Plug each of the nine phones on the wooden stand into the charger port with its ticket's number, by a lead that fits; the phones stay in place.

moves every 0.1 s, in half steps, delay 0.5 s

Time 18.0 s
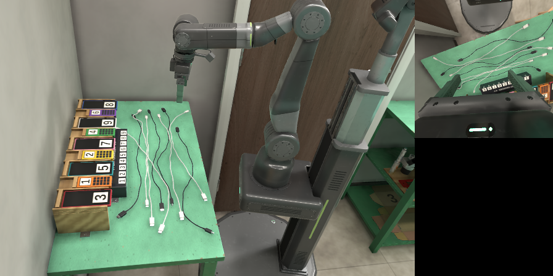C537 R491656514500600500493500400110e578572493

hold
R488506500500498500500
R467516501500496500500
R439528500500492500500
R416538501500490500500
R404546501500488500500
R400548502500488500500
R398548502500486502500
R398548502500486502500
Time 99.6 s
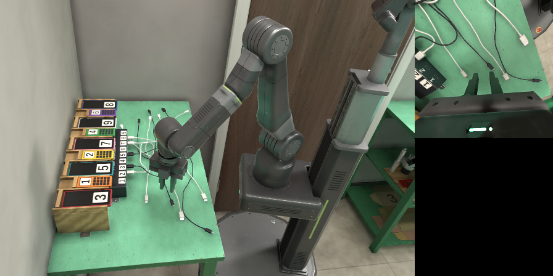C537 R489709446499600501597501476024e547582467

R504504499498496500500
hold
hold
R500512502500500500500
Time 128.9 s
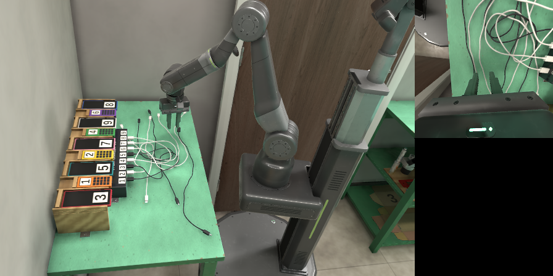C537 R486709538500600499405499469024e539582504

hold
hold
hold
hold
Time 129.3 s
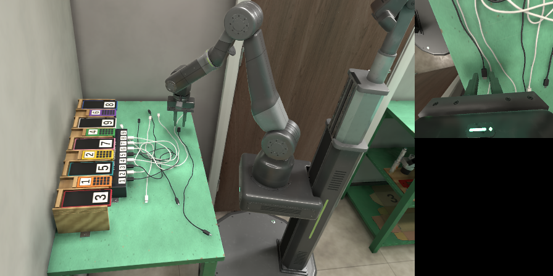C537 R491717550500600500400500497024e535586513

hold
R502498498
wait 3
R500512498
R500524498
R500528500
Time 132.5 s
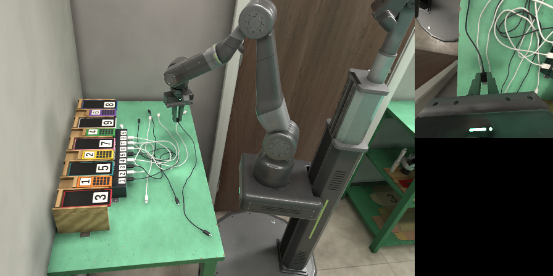C537 R487703537500600500412500453013e544580505

R475508385498448500500
R475508385498448500500
R476508384498448500500
R476508384498448500500
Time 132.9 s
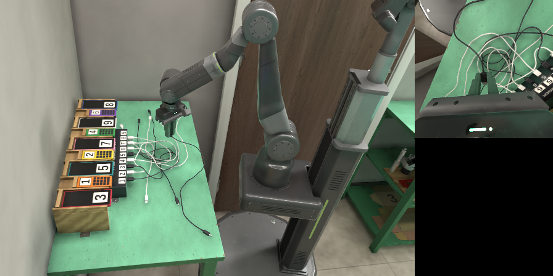C537 R482705512500600501437501422013e544579495

R475508387498448500500
R472512393498450500500
R467520419498464500500
R463532448500480500500
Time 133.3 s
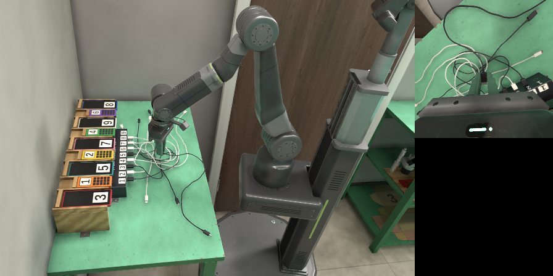C537 R476707487500600500473500404014e541581485

R460540473500492502500
R461540488
R467528497498500500500
R475514499
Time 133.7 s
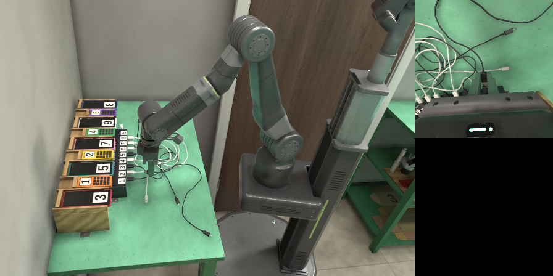C537 R471709463500600500511500401014e537584474

R487504498
hold
hold
hold
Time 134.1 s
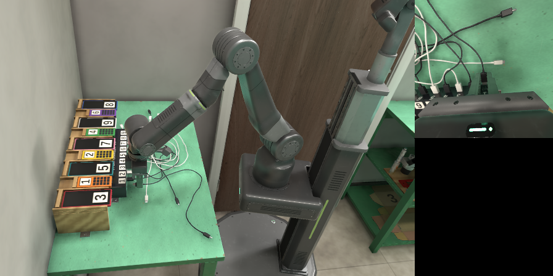C537 R462717457500600500517500401014e527591468

hold
hold
R503498504
hold
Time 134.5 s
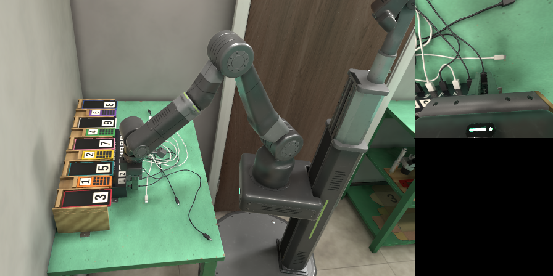C537 R459718457500600500517500401014e524594467

hold
hold
hold
hold
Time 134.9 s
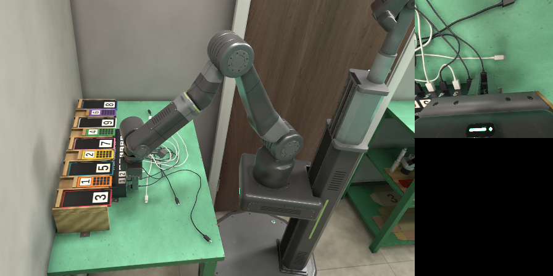C537 R459718457500600500517500401014e524594467

R492498502500500502500
R484498499
R479500498498498502500
R477498497499498504500
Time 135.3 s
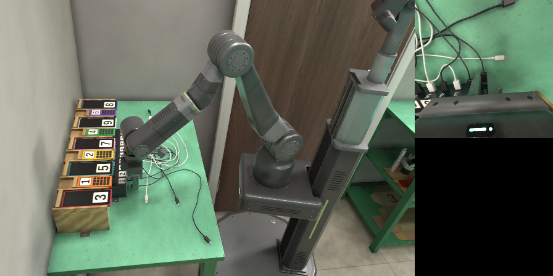C537 R459718457500600500517500401014e524594467

R475498497499500506500
R471498496
hold
R475498497
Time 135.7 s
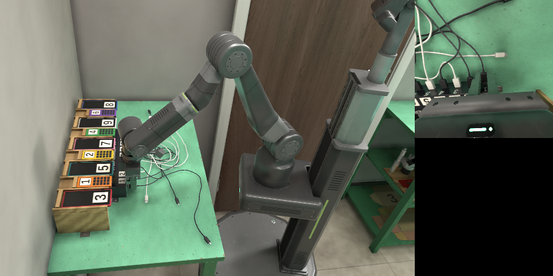C537 R457719457500600500517500401014e523594467

R475498497498502511500
hold
hold
hold
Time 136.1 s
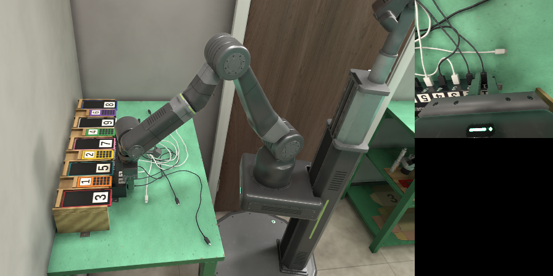C537 R456719457501600500518500402014e521596466

R487498498499500504500
R498498502500500502511
R502498502
hold
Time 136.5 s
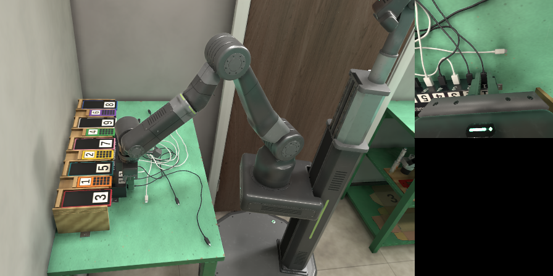C537 R456719457500600500517500402013e521596466

hold
hold
hold
hold
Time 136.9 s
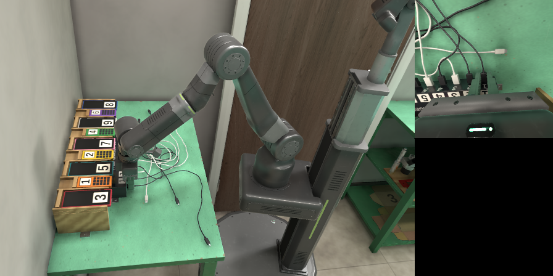C537 R456718457501600500518500402013e521596467

hold
R511476502500498500500
R519456502500490500497
R524462499500472500500
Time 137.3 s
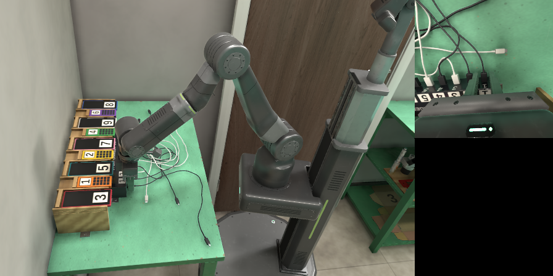C537 R456719457500600500517500402024e522595467

R523480493500456498500
R518494490500446498500
R516500491500440500500
R516504491500438500500
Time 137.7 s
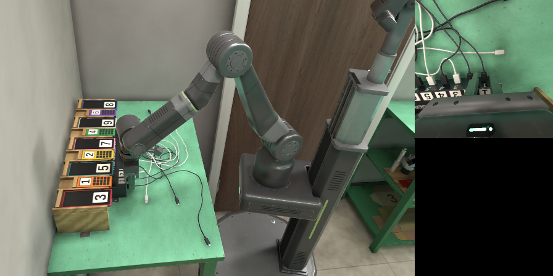C537 R457715457499600500519500402024e523594467

R518506490500438500500
R518508490500438500500
R518508488500438500500
R518508488498438500500
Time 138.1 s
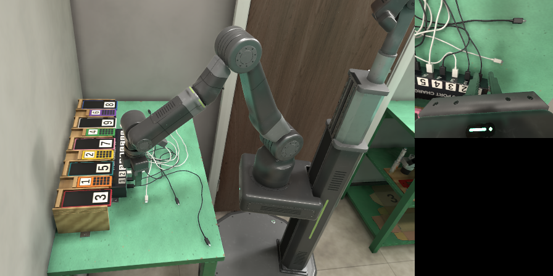C537 R461712455500600500551500414021e528590468

R518506488498438500500
R518506490500438500500
R516508491500440500500
R513512491500450500500
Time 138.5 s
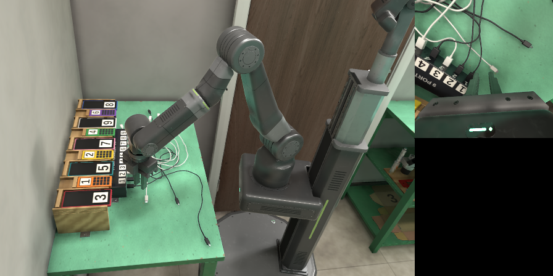C537 R465713453500600500585500447021e530590466

R511514494500464500500
R507508496500480500500
R504502499
hold
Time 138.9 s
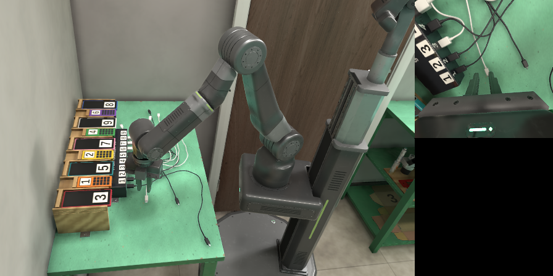C537 R468715450500600500600500491021e531590465

hold
hold
R501510504
R501522504
